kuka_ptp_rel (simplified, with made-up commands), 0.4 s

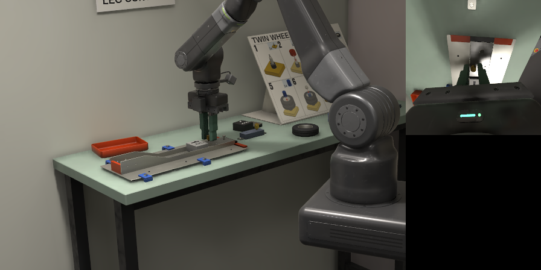R joints 13 42 87 0 52 -87, 534 -179 38, 0 1 -100, -96 29 0, 19. Torso joints 441. Camera -296 1410 535, 45 -85 -27, -89 -46 -5

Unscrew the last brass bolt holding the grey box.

PTP_REL {A1 -0.08, A2 -0.02, A3 0.20, A4 -0.17, A5 -0.36, A6 48.00}
